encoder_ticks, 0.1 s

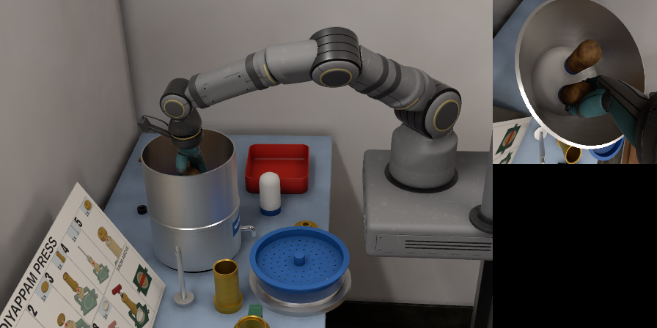R joints -38 49 -44 79 27 68 105, 548 75 939, 18 45 -87, -33 -81 -49, 51, tips 16 37 103, 17 103 98, 2 100 104. Torso joints 582. Base. Camera 237 1311 1780, 12 -84 -53, -99 -11 -5
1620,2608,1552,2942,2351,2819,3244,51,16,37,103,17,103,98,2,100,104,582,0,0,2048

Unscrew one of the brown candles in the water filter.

1650,2544,1620,3007,2279,2725,2884,36,18,61,91,17,97,101,3,85,108,582,0,0,2048
